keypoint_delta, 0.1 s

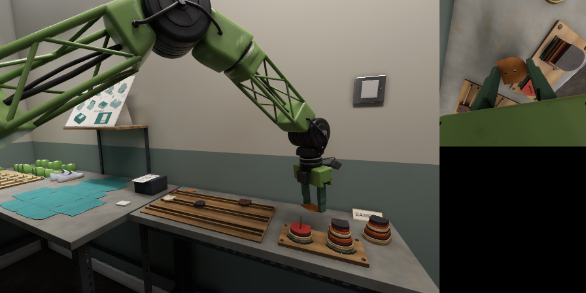R 298 286 599, 14 99 3, 33 -1 -94, 51. Base. Camera 357, 0 14 99, 100 2 0

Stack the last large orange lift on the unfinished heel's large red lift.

R474491483528499481488497494 B500500500
